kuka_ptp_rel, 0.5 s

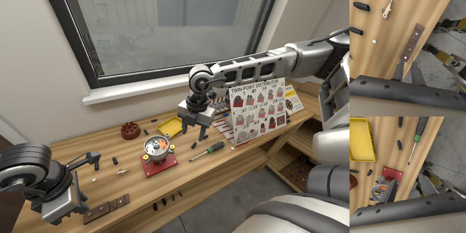R joints 124 58 -125 124 -79 76 118, 360 -235 184, 0 0 -100, -86 -52 -1, 56. L joints 100 44 -115 127 -95 71 4, 332 146 103, 0 0 -100, -98 -21 0, 20. Torso joints 479. Base. Head -27 38. Camera 117 -39 505, 71 -35 -61, -45 -89 0

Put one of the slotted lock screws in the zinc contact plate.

R: PTP_REL {A1 0.73, A2 15.42, A3 2.14, A4 3.62, A5 -4.00, A6 8.85, A7 -18.17}
L: PTP_REL {A1 -3.45, A2 -6.62, A3 -2.17, A4 -3.51, A5 -3.48, A6 -3.15, A7 -7.19}
